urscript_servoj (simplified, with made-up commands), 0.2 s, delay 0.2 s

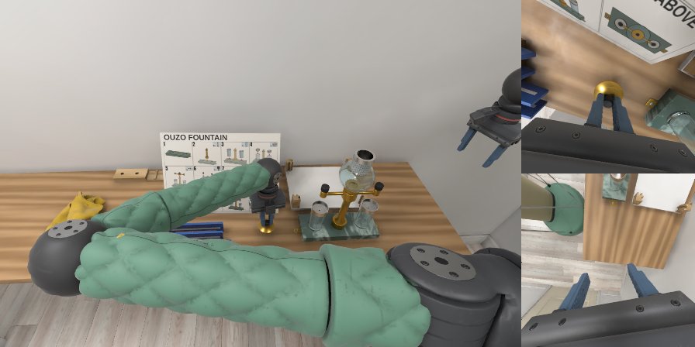R joints 140 35 -128 131 -62 62 137, 538 -93 340, 1 0 -100, 88 48 1, 68. L joints 64 91 -85 131 83 -78 -121, 456 485 62, -13 -4 -99, 32 -95 -1, 17. Torso joints 678. Base. Camera -90 486 816, 72 3 -69, 7 -100 2
right: servoj([2.4395, 0.6060, -2.2391, 2.2948, -1.0765, 1.0879, 2.3951])
right: rq_move(98)
left: servoj([1.1239, 1.5824, -1.4889, 2.2849, 1.4419, -1.3660, -2.1069])
left: rq_move(217)
set_torso([0.678])
set_base([0.000, 0.000, 0.0000])

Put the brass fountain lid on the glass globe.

right: servoj([2.4385, 0.6051, -2.2398, 2.2945, -1.0776, 1.0869, 2.3956])
left: servoj([1.2958, 1.5033, -1.4892, 2.3168, 1.5439, -1.4991, -1.9795])
left: rq_move(230)
set_base([0.000, 0.000, 0.0002])
